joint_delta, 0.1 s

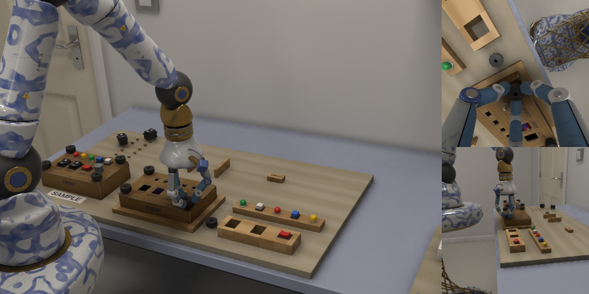R joints 28 16 -2 130 1 33 -152, 356 -168 87, 0 0 -100, -52 86 0, 19, tips 0 -17 146, 15 8 146, -16 10 146. Torso joints 534. Base. Camera -592 -832 766, 77 46 -44, 48 -87 -7

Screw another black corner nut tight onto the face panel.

R450501445500526501751485t500517492i482489489m520487488 B500500500
